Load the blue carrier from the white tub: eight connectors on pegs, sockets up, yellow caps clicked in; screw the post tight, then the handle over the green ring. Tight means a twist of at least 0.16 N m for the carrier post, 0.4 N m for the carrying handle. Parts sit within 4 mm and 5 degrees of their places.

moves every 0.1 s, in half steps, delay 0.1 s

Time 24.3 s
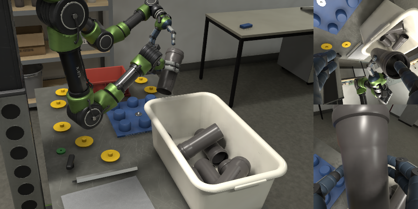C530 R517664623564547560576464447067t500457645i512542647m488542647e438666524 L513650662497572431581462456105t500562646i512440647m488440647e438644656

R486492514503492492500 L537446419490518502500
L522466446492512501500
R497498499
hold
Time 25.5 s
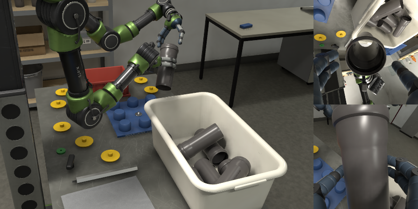C530 R515663626564543564577461450067t500457645i512542647m488542647e438666524 L519645646488568427577460450095t500556646i512444647m488444647e443643652

L492538456500500500500
L492526469
Li500497500m500497500
hold
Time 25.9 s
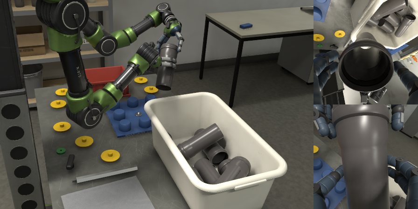C530 R515663626564543564577461450067t500457645i512542647m488542647e438666524 L517651639487567427577461450099t500559645i512443646m488443646e440647647

hold
hold
Lt500496500i500505500m500505500
Lt500488500i500512500m500512500
Lt500488500i500512500m500512500
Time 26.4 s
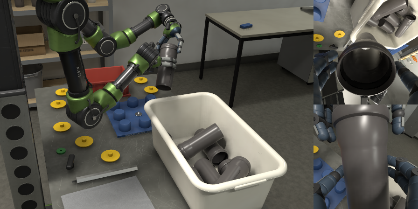C530 R515663626564543564577461450067t500457645i512542647m488542647e438666524 L517652639487567427577461450097t500557645i512444647m488444647e440647647

Lt500488500i500512500m500512500
Li500512500m500512500
Lt500499500i500501500m500501500
Lt500488500i500508500m500507500
Lt500477498i500515499m500515499
Lt500468495i500523498m500522498
Lt500470495
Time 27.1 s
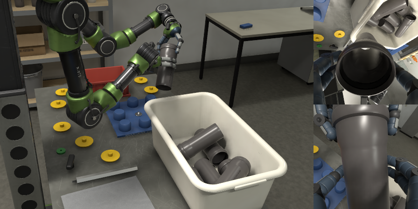C530 R515663626563543564577461450067t500457645i512542647m488542647e438666524 L517652639487567427577461450075t500546645i512453647m488454647e440647647

Lt500470494i500525497m500524497
Lt500471495
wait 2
Rt500514499i500487499m500487499
R497498497t500501500i500500501m500500501
R496496495t500499500i500502500m500502500
R493494492t500498500i500503500m500503500
R482488481t500497500i500503500m500503500
R467478465t500493500i500507500m500507500 L498500501502500499500
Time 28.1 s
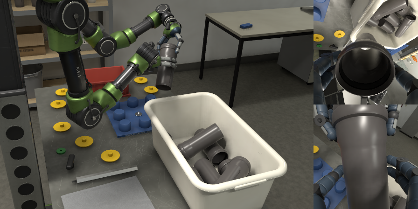C530 R514663626564543564577461450073t500454645i512544647m488544647e438666524 L517652639487567427577461450075t500546645i512453647m488454647e440647647

R450466448t500483500i500515500m500515500 L494508517507500497500
R440460433499502503500t500483500i500516499m500516499 L487518537516498496500
R452476415498508511500t500489500i500512499 L478532566526498494500
R474500405496516523500 L471548586534496493500
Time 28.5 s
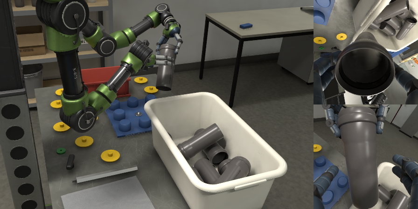C530 R506657616564544563577462449105t500437645i512560647m488560647e431667517 L516655644489572432577463448075t500546645i512453647m488454647e439648648

R509528407495522532500m500502500 L469560598538496494500
R534548416493526537500 L467570603540496493500
R553564426494528539500 L467574603543498494500
R564572433494528541500 L464576602543498494500
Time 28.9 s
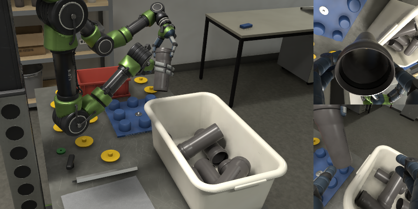C530 R508662603562556555577473442108t500437645i512562646m488562647e428667514 L512664658493584446577470443075t500546645i512453647m488454647e436648650

R570578437494528541500 L463578600545498494500
R573580438494528541500 L463578598545498494500
R575582439492528541500 L463578598545498494500
R575584439494528541500 L462578596543498494500
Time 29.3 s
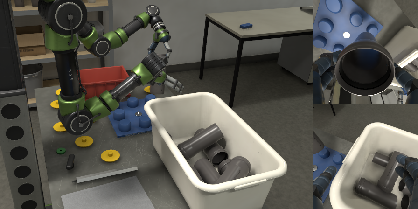C530 R519675593555570545571488431108t500437645i512562646m488562647e431667516 L507677675496594467577482438075t500546645i512453647m488454647e431650651

R576584441494528541500 L462576596543498494500
R573582444495528538500 L462574592542498497500
R562572450496524534500 L466562579537498496500
R549558460496520527500 L472548562529498497500
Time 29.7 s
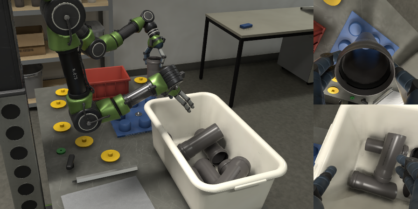C530 R531689584544583535561501421108t500437645i512562646m488562647e439666519 L501690691499599489577494437075t500546645i512453647m488454647e426653651

R530538473 L480530538518500497500
R516518485499506509500 L488514520510500498500
hold
hold
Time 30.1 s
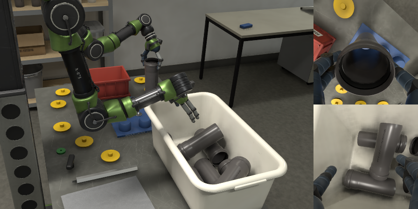C530 R536695580537587531556506417108t500437645i512562646m488562647e445665520 L498695698500600499577499436075t500546645i512453647m488454647e423655650

hold
hold
R508514493495506504500t500503500i500498500m500498500 L500508494501500502500
R521532488491514510500t500511501i500491501m500492501 L502520493501500504500
R537554479487524516500t500503501i500497501m500498501 L502532493
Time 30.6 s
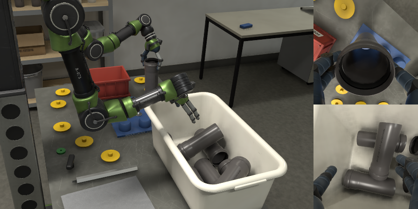C530 R538697579536589529553505416103t500440646i512560647m488560647e447665520 L498696698499600500577500437075t500546645i512453647m488454647e423655650

R548572473484532521500t500512501i500490501m500491501 L500538496
R556590472481536524500t500497499i500502499m500501499 L499542496
R558604471481534524500t500497499i500502499m500501499 L497546497
R550604481486526518500 L497546497
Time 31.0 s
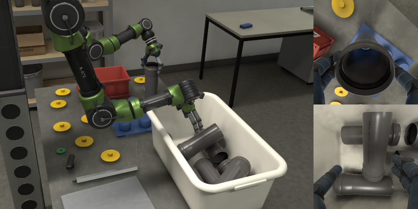C530 R546711575528595514537503407095t500444646i512556647m488556647e455663523 L498703697498600500577501437075t500546645i512453647m488454647e423655649

R540598487491518510500 L497544499
R526584496495510504500 L497530499
R519570499
R513558501
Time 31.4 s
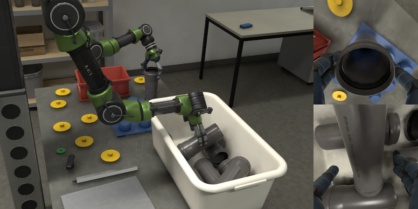C530 R552726574524597508530500404100t500441645i512558646m488558647e462661525 L498709698498600500577501437075t500546645i512453647m488454647e423655649

R511546502
R507530502 L499498498
hold
hold
